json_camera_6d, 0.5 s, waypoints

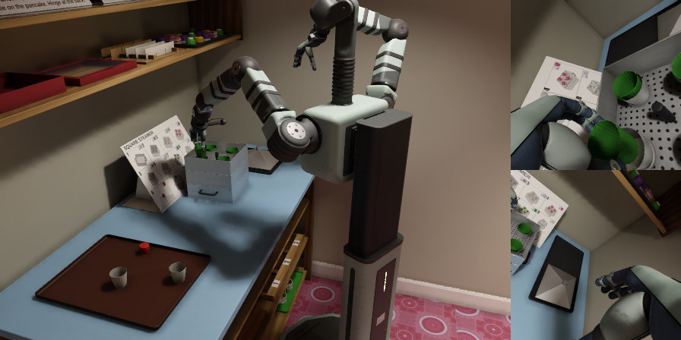R 191 -402 1700, 3 91 41, -66 -29 70, 81, tips 13 -10 103, 18 89 104, 3 90 105, -11 90 102. L -222 -95 1779, 2 91 42, 41 38 -83, 44, tips 13 -10 105, 20 -67 105, 5 -67 106, -9 -34 54. Base. Camera 863, -3 -91 -42
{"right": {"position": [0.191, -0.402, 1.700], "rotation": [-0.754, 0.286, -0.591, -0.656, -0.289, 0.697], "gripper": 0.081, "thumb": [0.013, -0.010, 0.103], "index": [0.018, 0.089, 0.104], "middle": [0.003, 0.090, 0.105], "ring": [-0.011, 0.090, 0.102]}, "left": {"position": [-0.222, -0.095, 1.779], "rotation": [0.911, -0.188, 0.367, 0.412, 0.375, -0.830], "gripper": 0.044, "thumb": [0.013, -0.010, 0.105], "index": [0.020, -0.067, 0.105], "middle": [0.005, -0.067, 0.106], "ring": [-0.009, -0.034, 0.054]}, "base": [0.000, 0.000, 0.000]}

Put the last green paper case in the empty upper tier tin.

{"right": {"position": [0.191, -0.402, 1.701], "rotation": [-0.754, 0.287, -0.591, -0.656, -0.289, 0.697], "gripper": 0.081, "thumb": [0.013, -0.010, 0.103], "index": [0.018, 0.089, 0.104], "middle": [0.003, 0.090, 0.105], "ring": [-0.011, 0.090, 0.102]}, "left": {"position": [-0.225, -0.069, 1.792], "rotation": [0.911, -0.188, 0.367, 0.412, 0.375, -0.831], "gripper": 0.029, "thumb": [0.014, -0.013, 0.105], "index": [0.020, -0.065, 0.105], "middle": [0.005, -0.065, 0.105], "ring": [-0.009, -0.034, 0.054]}, "base": [0.000, 0.000, 0.000]}
